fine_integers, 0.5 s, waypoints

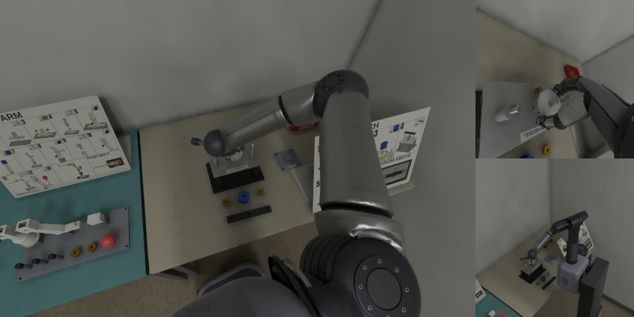R 494 -185 140, 0 0 -100, 56 -83 0, 49, tips 13 8 105, 20 70 105, 5 70 105, -8 36 47. Base. Head -24 57. Camera 114 -30 744, 49 -22 -84, -41 -91 0
49365,-18471,13972,30005,9186,28,4932,1311,827,10469,1986,7032,10526,535,7007,10526,-846,3595,4673,0,0,0,-4190,10017

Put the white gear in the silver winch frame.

49411,-18423,11653,30006,9191,41,3481,1406,2508,10281,1896,6111,10458,533,6110,10329,-842,3504,4748,-4,-9,-1,-4186,9993
